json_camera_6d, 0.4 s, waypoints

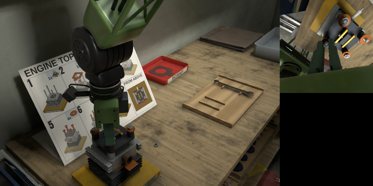R -69 115 643, 1 84 54, -11 -53 84, 12. Base. Camera 614, -1 -84 -54
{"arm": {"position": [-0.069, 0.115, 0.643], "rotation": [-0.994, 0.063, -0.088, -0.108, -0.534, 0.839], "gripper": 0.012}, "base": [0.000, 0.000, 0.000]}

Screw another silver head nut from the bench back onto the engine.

{"arm": {"position": [-0.069, 0.115, 0.643], "rotation": [-0.850, -0.275, 0.450, 0.527, -0.462, 0.713], "gripper": 0.000}, "base": [0.000, 0.000, 0.000]}
